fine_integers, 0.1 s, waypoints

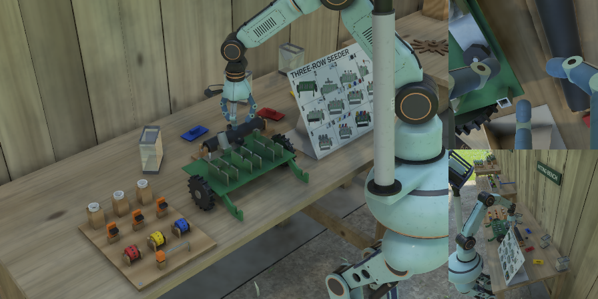R 418 282 126, 0 0 -100, 61 -79 0, 52, tips 0 -34 147, 30 17 147, -29 17 147. Base. Camera -803 1301 1054, 66 -52 -55, -64 -77 -4
41789,28175,12638,-29688,-10205,68,5207,0,-3399,14675,2968,1697,14652,-2914,1738,14667,0,0,0

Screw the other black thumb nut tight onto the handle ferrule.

51562,21739,8528,-29724,-10168,82,5297,0,-3348,14682,3017,1653,14635,-2851,1796,14627,18,-3,-6
